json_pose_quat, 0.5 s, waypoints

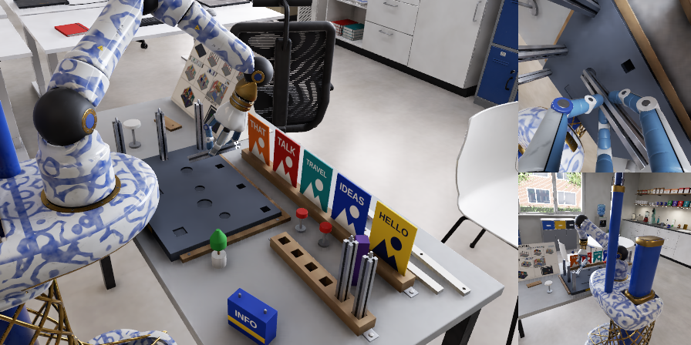R 431 116 103, -39 26 -88, 32 -86 -39, 12, tips 0 -11 144, 15 6 145, -14 7 145. Base. Camera -68 -880 735, 46 71 -54, 84 -54 2
{"arm": {"position": [0.431, 0.116, 0.103], "rotation": [0.170, -0.950, -0.199, 0.171], "gripper": 0.012, "thumb": [0.000, -0.011, 0.144], "index": [0.015, 0.006, 0.145], "middle": [-0.014, 0.007, 0.145]}, "base": [0.000, 0.000, 0.000]}

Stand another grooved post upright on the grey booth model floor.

{"arm": {"position": [0.420, 0.078, 0.119], "rotation": [0.010, -0.971, -0.134, 0.199], "gripper": 0.000, "thumb": [0.000, -0.009, 0.143], "index": [-0.010, 0.002, 0.130], "middle": [0.010, 0.002, 0.131]}, "base": [0.000, 0.000, 0.001]}
